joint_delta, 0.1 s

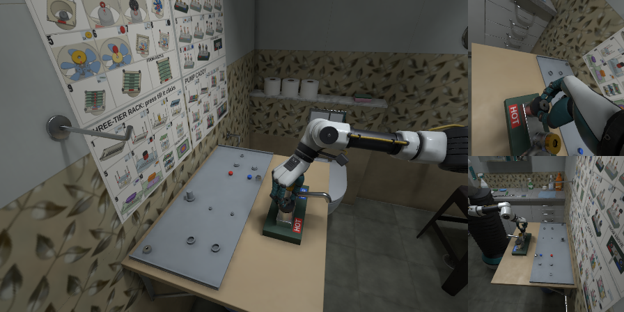R joints 11 50 83 72 -67 -41, 459 -480 129, 0 -1 -100, 85 53 0, 26, tips 15 26 124, 24 67 125, 6 67 125, -10 40 66, -22 39 60. Torso joints 412. Base. Camera 560 57 638, 9 -83 -55, -100 -8 -3

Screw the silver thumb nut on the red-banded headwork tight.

R622462362537337231499t500500500i500500500m500500500r500500500l500500500 B500500500
